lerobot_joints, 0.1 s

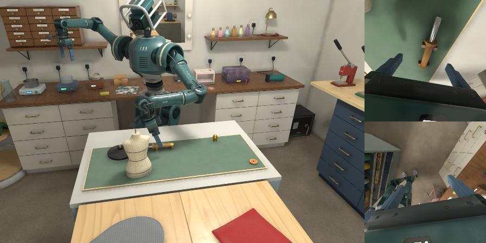R joints 8 116 5 106 118 -94 17, 343 -439 347, 0 0 -100, 0 -100 0, 110. L joints 38 62 -42 98 63 -111 -14, 382 423 75, -26 21 -94, -64 -77 0, 110. Torso joints 490. Base. Camera 1153 1212 730, -69 -57 -45, -64 77 0
{"right_j1.pos": 7.5, "right_j2.pos": 115.5, "right_j3.pos": 4.8, "right_j4.pos": 106.2, "right_j5.pos": 118.0, "right_j6.pos": -94.4, "right_j7.pos": 16.7, "right_grip.pos": 100, "left_j1.pos": 37.5, "left_j2.pos": 61.5, "left_j3.pos": -42.2, "left_j4.pos": 98.2, "left_j5.pos": 63.2, "left_j6.pos": -111.2, "left_j7.pos": -14.1, "left_grip.pos": 100, "t1.pos": 490.3, "forward.pos": 0.0, "left.pos": 0.0, "turn_left.pos": 0.0}

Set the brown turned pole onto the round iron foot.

{"right_j1.pos": 7.6, "right_j2.pos": 115.5, "right_j3.pos": 4.8, "right_j4.pos": 106.3, "right_j5.pos": 118.0, "right_j6.pos": -94.4, "right_j7.pos": 16.7, "right_grip.pos": 100, "left_j1.pos": 36.9, "left_j2.pos": 61.9, "left_j3.pos": -42.2, "left_j4.pos": 98.4, "left_j5.pos": 63.1, "left_j6.pos": -110.6, "left_j7.pos": -14.1, "left_grip.pos": 64, "t1.pos": 490.3, "forward.pos": 0.1, "left.pos": 0.0, "turn_left.pos": 0.0}
